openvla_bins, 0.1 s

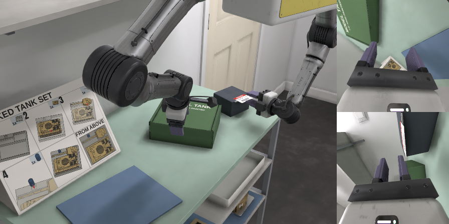R 335 -58 1573, -66 -35 67, -3 90 43, 26. L 36 29 1215, 9 59 80, -23 79 -57, 72. Base. Camera 832, 1 -87 -49

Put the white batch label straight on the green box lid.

130 128 128 130 129 129 71 128 128 128 128 128 128 194 128 128 128
